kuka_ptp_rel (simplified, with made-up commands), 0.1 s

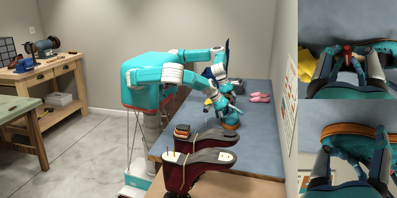R joints 104 52 -104 110 62 -44 24, 536 -105 58, 50 27 -82, 17 90 40, 3, tips 0 -7 104, 81 0 119, 0 9 107, -81 0 119. L joints 99 27 -80 89 -105 90 51, 516 38 87, 35 15 -92, 81 -54 22, 26, tips 0 21 123, 18 0 124, 0 -18 122, -19 0 121. Torso joints 321. Base. Camera 760 -1400 668, -45 81 -36, 88 46 -6

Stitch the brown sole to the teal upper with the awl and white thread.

R: PTP_REL {A1 1.23, A2 0.86, A3 0.33, A4 0.69, A5 1.62, A6 -0.60, A7 -0.83}
R: GRIP(8.4)
R: SET_index({index_x 4.5, index_y 0.0, index_z -2.5})
R: SET_middle({middle_x 0.0, middle_y 2.4, middle_z 1.2})
R: SET_ring({ring_x -4.1, ring_y 0.0, ring_z -2.5})
L: PTP_REL {A1 0.11, A2 0.02, A3 0.01, A4 0.23, A5 -0.17, A6 0.04, A7 0.38}
L: GRIP(11.2)
